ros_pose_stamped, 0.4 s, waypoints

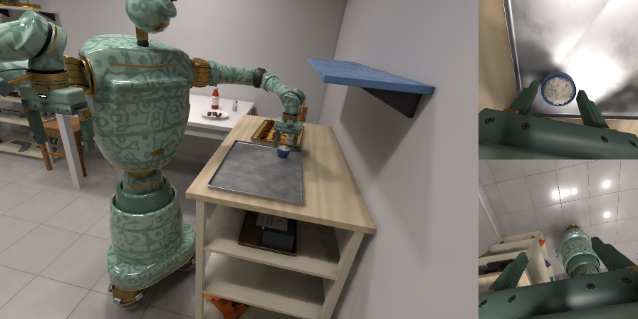R 363 -326 220, 0 0 -100, -82 -58 0, 110. L 461 440 50, -1 0 -100, -93 -38 1, 66. Base. Camera 991 -428 460, -60 66 -44, 71 70 8
right_pose: {position: {x: 0.3626, y: -0.3256, z: 0.2203}, orientation: {x: 0.889, y: -0.459, z: -0.001, w: 0.002}}
right_gripper: {position: 0.1100}
left_pose: {position: {x: 0.4609, y: 0.4397, z: 0.0504}, orientation: {x: 0.829, y: -0.559, z: -0.003, w: 0.002}}
left_gripper: {position: 0.0662}
base: {forward: 0.0000, left: 0.0000, turn_left: 0.000}

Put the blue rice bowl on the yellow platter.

right_pose: {position: {x: 0.3626, y: -0.3257, z: 0.2202}, orientation: {x: 0.889, y: -0.459, z: -0.001, w: 0.002}}
left_pose: {position: {x: 0.4605, y: 0.4394, z: 0.0365}, orientation: {x: 0.829, y: -0.559, z: -0.003, w: 0.003}}
left_gripper: {position: 0.0602}
base: {forward: 0.0000, left: 0.0001, turn_left: 0.000}
